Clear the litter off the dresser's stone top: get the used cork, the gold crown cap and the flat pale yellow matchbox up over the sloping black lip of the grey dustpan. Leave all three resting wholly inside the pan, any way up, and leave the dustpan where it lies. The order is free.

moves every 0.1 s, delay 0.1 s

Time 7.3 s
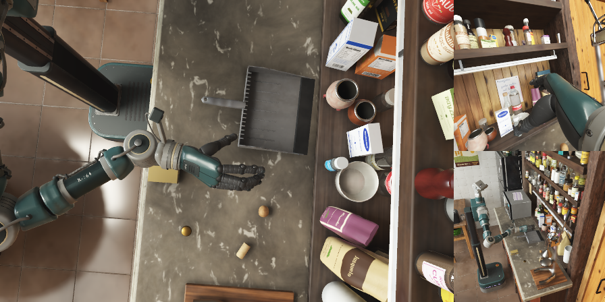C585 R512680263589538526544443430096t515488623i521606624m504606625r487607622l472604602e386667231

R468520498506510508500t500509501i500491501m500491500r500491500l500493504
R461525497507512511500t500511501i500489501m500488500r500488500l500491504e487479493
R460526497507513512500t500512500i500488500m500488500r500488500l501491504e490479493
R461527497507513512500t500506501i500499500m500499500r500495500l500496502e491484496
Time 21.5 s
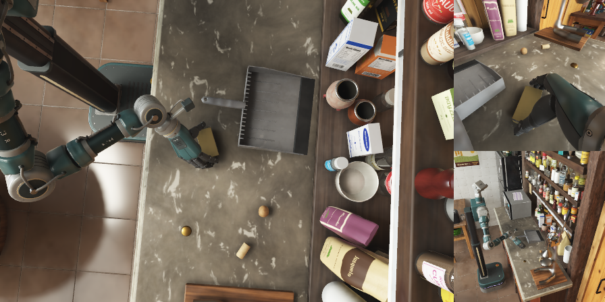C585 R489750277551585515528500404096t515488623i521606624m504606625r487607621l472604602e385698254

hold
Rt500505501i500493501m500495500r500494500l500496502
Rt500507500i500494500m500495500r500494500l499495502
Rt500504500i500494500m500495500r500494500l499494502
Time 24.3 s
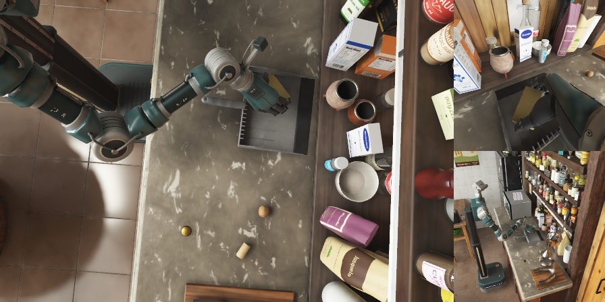C585 R539738314543585531559500419086t515494625i521594626m504595625r487595621l473591609e431702277

R498530500
R497519500t500513502i499491501
hold
R499501501
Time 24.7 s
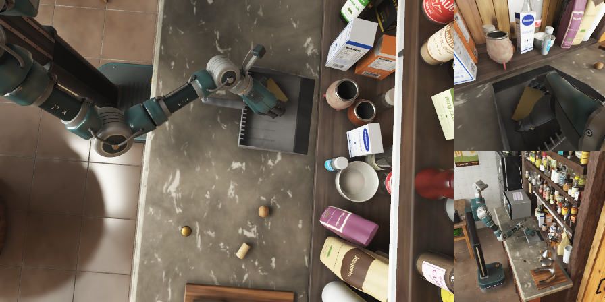C585 R539749314543585531559500419085t515494625i521594626m504595625r487595621l473591609e430704280

R499500501
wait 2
R499499501t499510502i500494501m500497500
R499498501t500503501i500498500m500499500r500499500
R499497501t500499500i500501500m500501500r500501500
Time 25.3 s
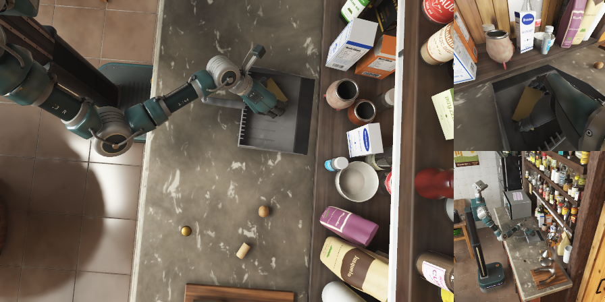C585 R539749314543585531559500419086t515494625i521594626m504595625r487594621l473591609e430704281

R499497501m500502500r500502500l500501499
R499496501t500499500i500502500m500502500r500502500l500502499
R499493501i500502500m500502500r500503500l500504499
R499479499500503500500t500497499i500507500m500507500r500507500l500507497
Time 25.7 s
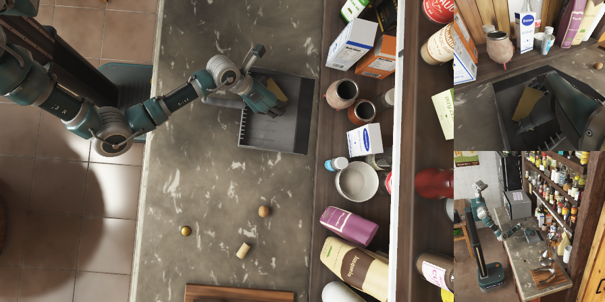C585 R539748314543585531559500419090t515491624i521596626m504597625r487596621l473590609e430704281

R497465495500507500500i500508499m500509500r500510500l499511495
R492464482500512500500i500506499l499511495e500497491
R487473467500514499500e494497485
R484486457499515499500e487499483
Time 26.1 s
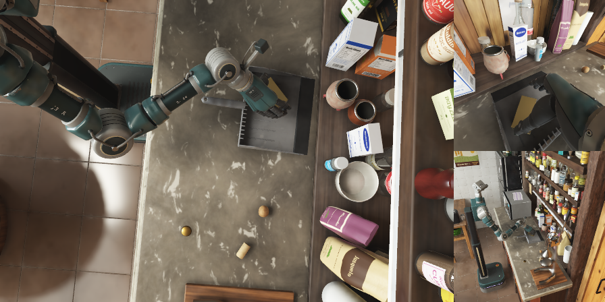C585 R538736310546584527550500413096t515489623i521605625m504605625r487606622l472602604e430703279

R482497453500516499500e484500484
R482501452500516499500e484500484
R483501452500515500500e484499485
R483501452500515500500e485498486
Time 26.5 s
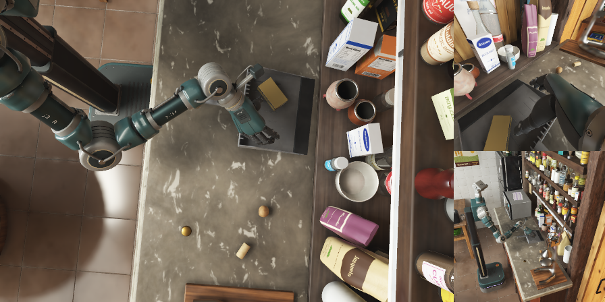C585 R531733289553584515528499404096t515488623i521605624m504606625r487607621l472603603e423703271

R482501452499516499500e486497486
R482501452499516499500e487497487
R483500452500516499500e489497488
R483500452500516500500e490496488
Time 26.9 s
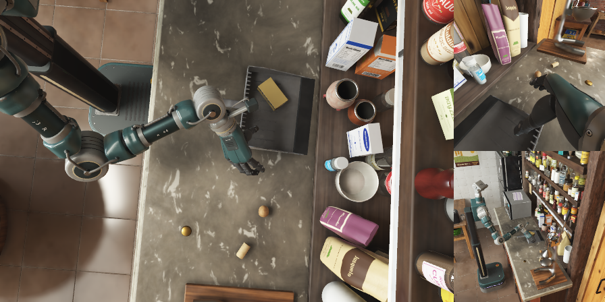C585 R523733267556583502505499400096t515488623i521605624m504606625r487607621l472603603e416702265

R483500452499515500500e491496489
R483501452499515499500e492495490
R483501452500516499500e493495491
R483500452500516500500e496495491
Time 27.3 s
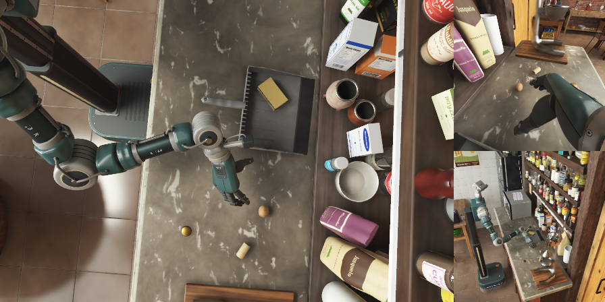C585 R516734245555583489482499402096t515488623i521605624m504606625r487607621l472603603e412700260

R483500452500516500500e497495492
R483500452499516499500e499494492
R483501452499515499500
R487505453500514499500
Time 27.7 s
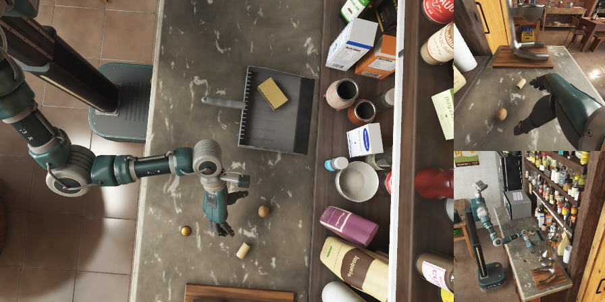C585 R508734223552582476459500409096t515488623i521605624m504606625r487607621l472603603e410698257

R492511457500513500500
R501518470499508500500
R508522484
R506515494
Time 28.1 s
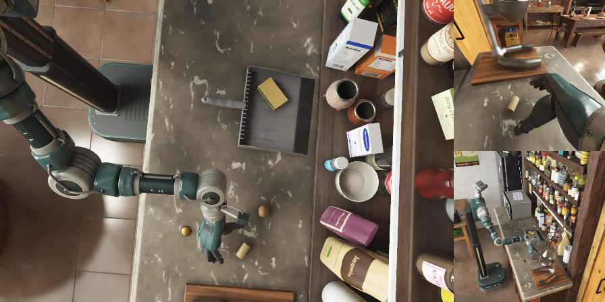C585 R505739204548582468444500417096t515488623i521605624m504606625r487607621l472603603e414696256

hold
R499499502
hold
hold
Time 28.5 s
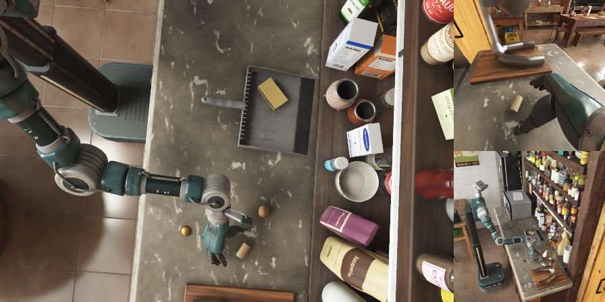C585 R506743202548581467444500417096t515488623i521605624m504606625r487607621l472603603e417697258

Ri499500500m500494500r500498500
Ri497500500m500474495r500480501l500493503
Ri495500500m501445473r501449487l503466505
Rm502449455r503439458l506441485
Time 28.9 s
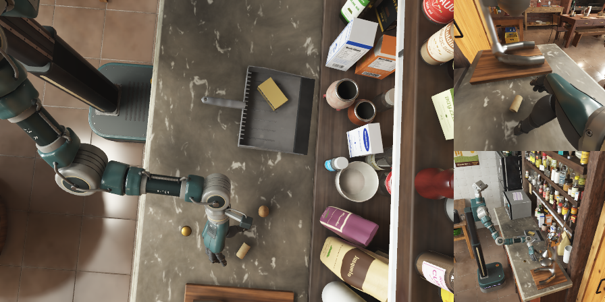C585 R507744202548581467444500417092t515488623i519605624m504586622r487592622l473597606e417697258

Rm499471461r502461449l506448459
Rm500493479r501487465l501475454
Rm501498492r501498487
Rm501499495r501500497l501500493
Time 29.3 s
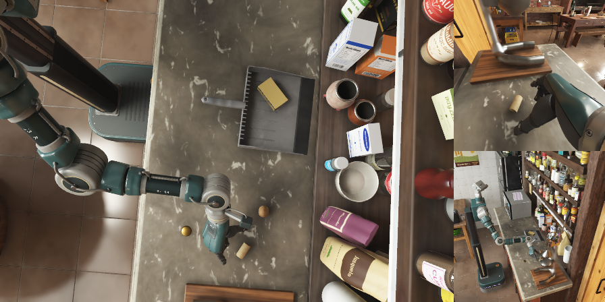C585 R507743203548581467444500417071t515488623i516603625m505545578r489540571l478538565e417697258

Rr500500496l501501497
hold
Rr500500498l501500498
Rr500500499
hold
